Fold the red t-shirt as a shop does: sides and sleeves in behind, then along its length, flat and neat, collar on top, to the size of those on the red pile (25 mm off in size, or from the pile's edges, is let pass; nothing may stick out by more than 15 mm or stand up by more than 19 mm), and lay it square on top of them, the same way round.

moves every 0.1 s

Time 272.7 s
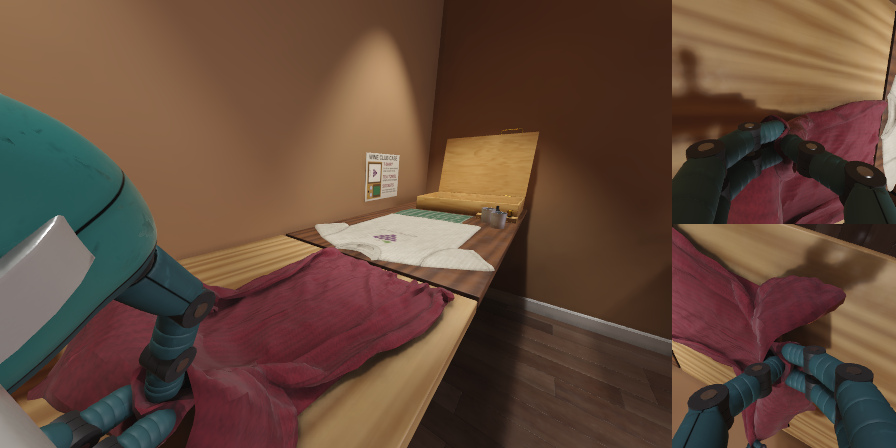C514 R474532268488586550460542419000t500492646i512506647m488507647e533442275 L407532330524584548558448562000t500506642i512492645m488493645e366465235 E500514

R479531478496503495500 L478531478495502499500
R479528478496504495500 L478528479496502499500
R479529477495504495500 L478531478495502499500
R478529477495503496500 L478529478495502500500
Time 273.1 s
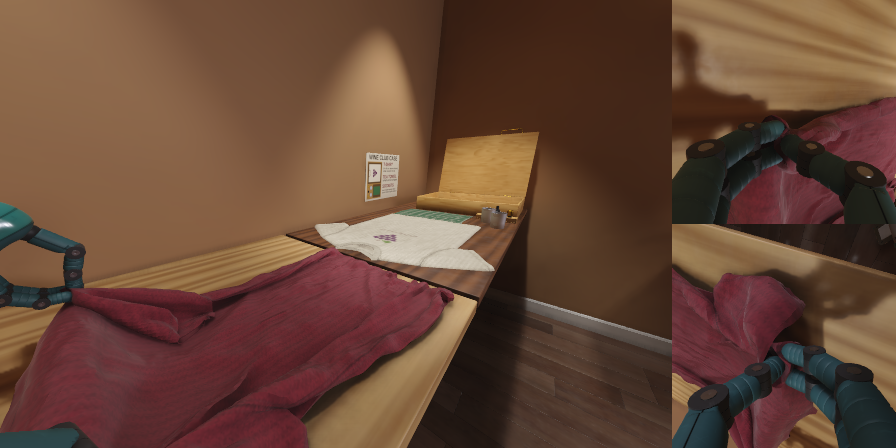C514 R465545258498589545458540418000t500492646i512506647m488507647e517454271 L398545320527587541560451564000t500506642i512493645m488493645e364467230 E500514

R477529477495503496500 L478528478495502500500
R478528477495503495500 L478528478496502499500
R479526479495502496500 L479527479496502500500
R480524480495502496500 L481524480496501500500
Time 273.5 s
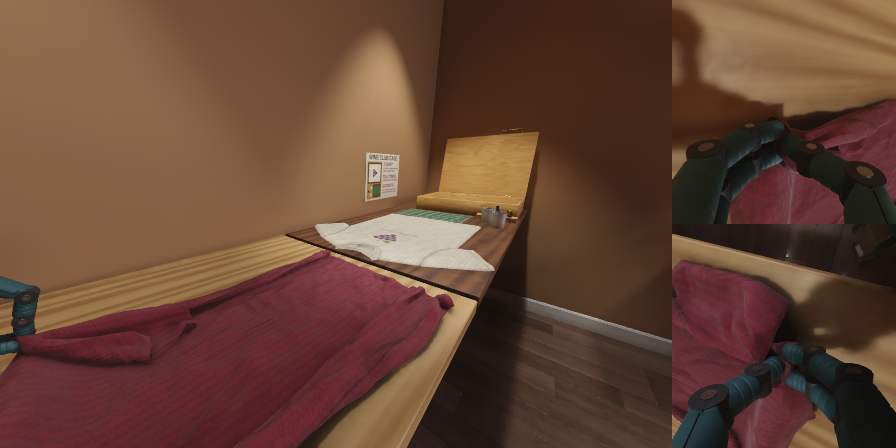C514 R455558248506592538458537417000t500492646i512506647m488507647e504466264 L388558311529589535561455565000t500506642i512493645m488493645e363470226 E500514

R483519483496502497500 L484520483497501500500
R487515486496502498500 L487516486498501500500
R492509492497501499500 L492509492
R497504497 L497503497499500501500
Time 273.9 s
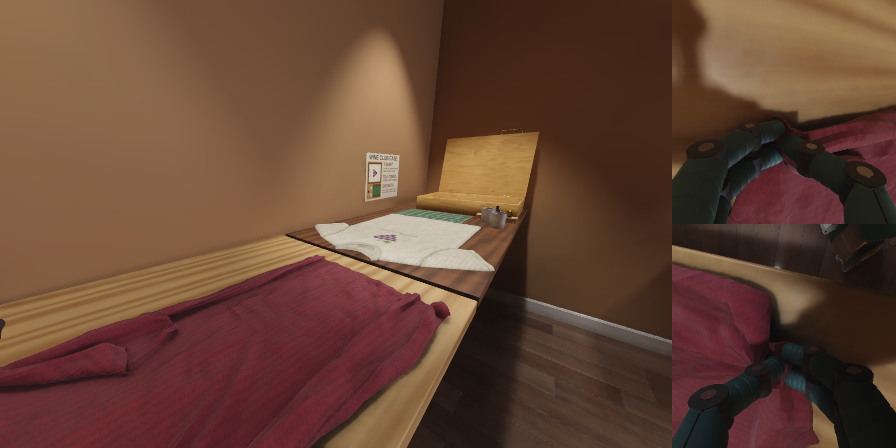C514 R449564242511594533457534416000t500492646i512506647m488507647e499473258 L383565305529590531562457566000t500506642i512493645m488493645e362471224 E500514

hold
hold
hold
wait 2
R500500501
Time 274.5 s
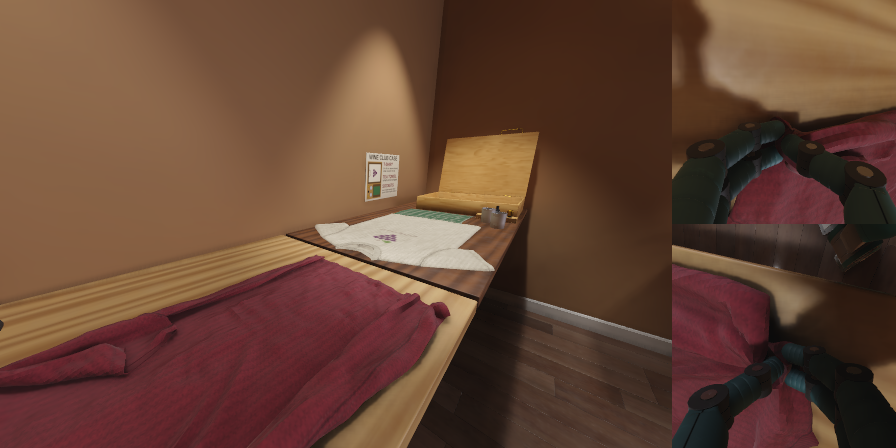C514 R449565242511594532457534416000t500492646i512506647m488507647e498474258 L383565304528591531562458566000t500506642i512493645m488493645e362471224 E500514

L501500501
hold
L500500500
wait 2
R500500500499500500500 L500500500499500500500
